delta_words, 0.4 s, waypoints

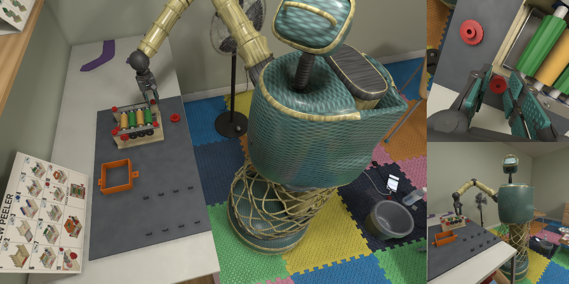R -346 881 919, 1 100 -1, -92 0 -40, 30. Base. Camera 1012, -3 81 59, 100 4 0

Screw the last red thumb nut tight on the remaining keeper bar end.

R left 1 ccw 18 B500500500
